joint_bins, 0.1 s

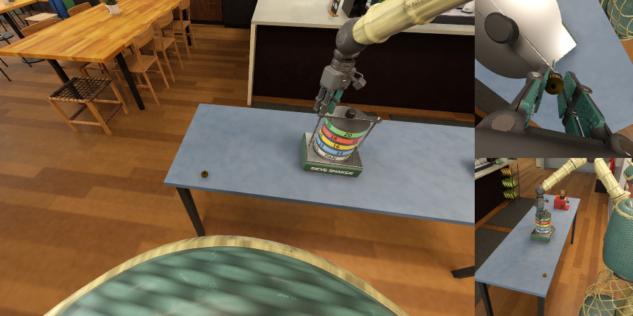R joints 141 15 21 98 149 51 173, 771 -167 272, 0 0 -100, -58 81 0, 25. Torso joints 658. Base. Camera 125 17 702, 62 13 -77, 21 -98 0

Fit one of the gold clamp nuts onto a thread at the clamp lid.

128 128 128 128 128 127 128 0 128 128 128 128
